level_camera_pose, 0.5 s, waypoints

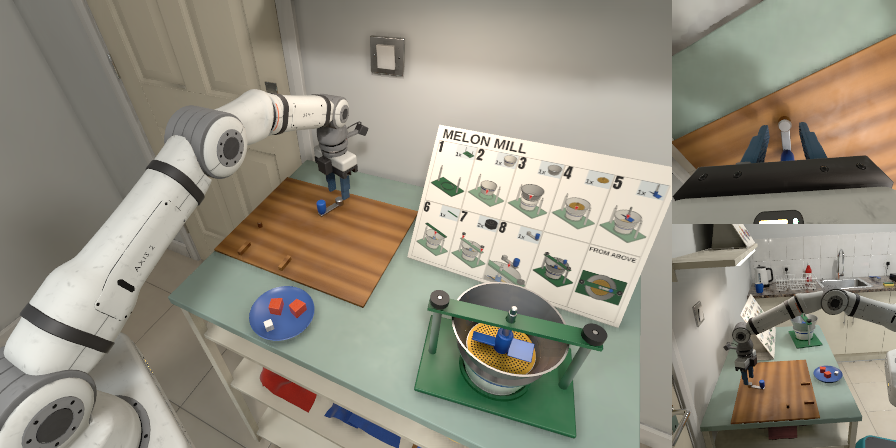R -46 641 850, 1 100 0, 66 -1 -75, 43. Base. Camera 693, -6 66 75, 100 8 0
R488660463501600500566499425043 B500500500

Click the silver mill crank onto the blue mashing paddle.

R488668463501600500566499425001
